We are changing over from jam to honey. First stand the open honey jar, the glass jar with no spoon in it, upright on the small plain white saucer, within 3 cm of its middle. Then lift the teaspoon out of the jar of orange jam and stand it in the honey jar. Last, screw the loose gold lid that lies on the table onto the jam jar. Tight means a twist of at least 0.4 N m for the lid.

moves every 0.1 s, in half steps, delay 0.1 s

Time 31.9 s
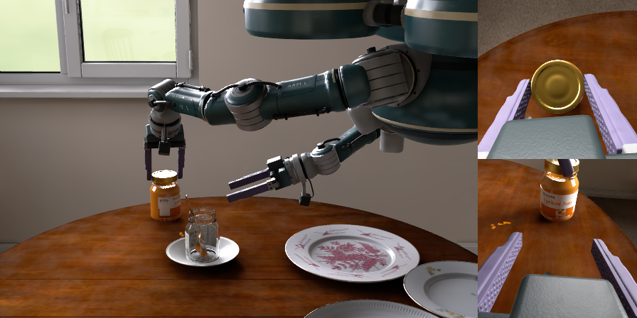C517 R496625597407535504504500600080e596582621 L458616599492590544598500519060e507560539

L516488498
R502500499 L536484498
L553486500e491514439
L563490497
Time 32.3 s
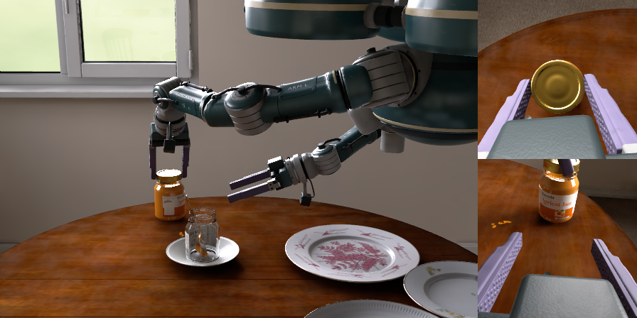C517 R496625597407536504504500600080e596582621 L462615599491590542598501519060e506562534

R497500500 L570494497
R488504501 L569494498
R476508501 L567496499
R468512501 L564496499
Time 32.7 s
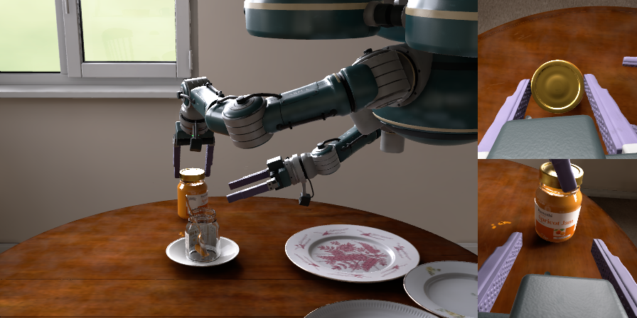C517 R495625597407536504504500600080e595582620 L476614598491590542598501519060e506565523

R468512501 L559498498
R470510500 L543504500
R473508501 L526510501
R483506500 L511506502
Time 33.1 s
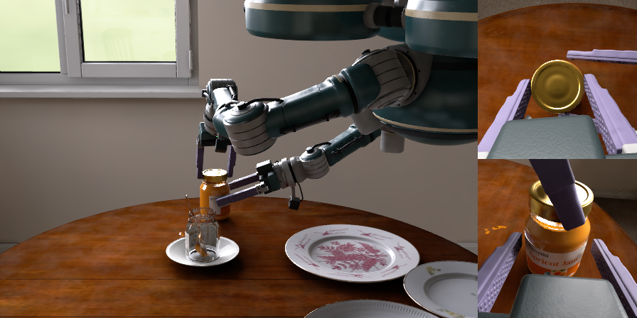C517 R489628597407535504504500600080e591582614 L488615597492590542598500519060e507566518

hold
hold
hold
R501500502500500500460 L500502500502500499515
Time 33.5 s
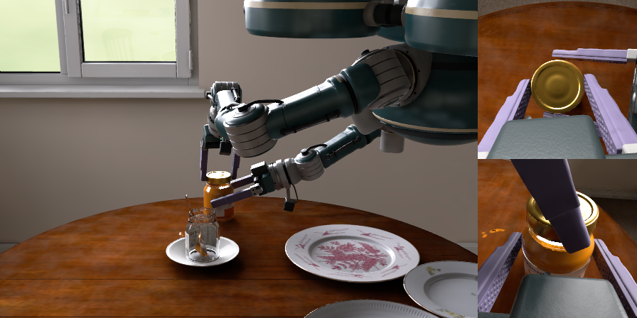C517 R487628597407535504504500600080e590582611 L490616598492590543598500519060e507567518

R501500502500500500460
R500500500500500500460
hold
R500500500500500500460
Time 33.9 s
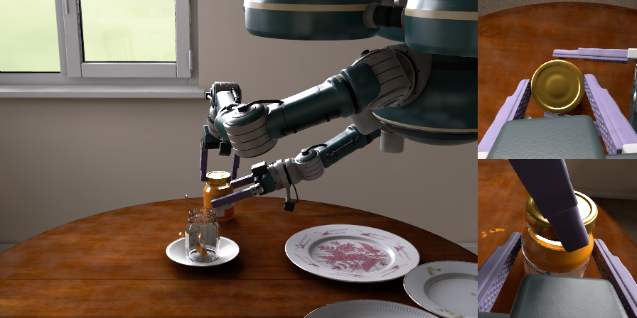C517 R487628597407535504504500600077e590582611 L490616597492590543598500519060e507567518

R500500503500500500490
R501500502500500500490
R500500503500500500490
L500500500494492499500
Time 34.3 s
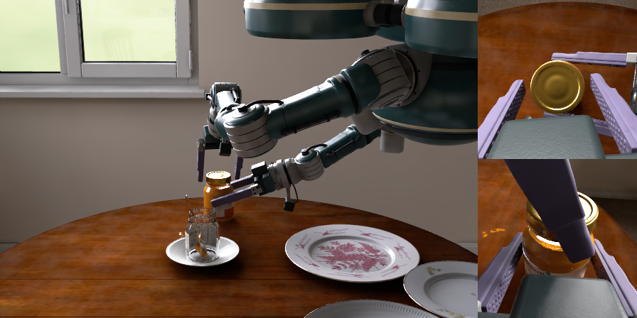C517 R487628597407535503504500600071e590582611 L490616598492590543598500519075e507567518

L498500501489476498500
L498502501481458495500
L497502500474442489500
L497502500472432483500
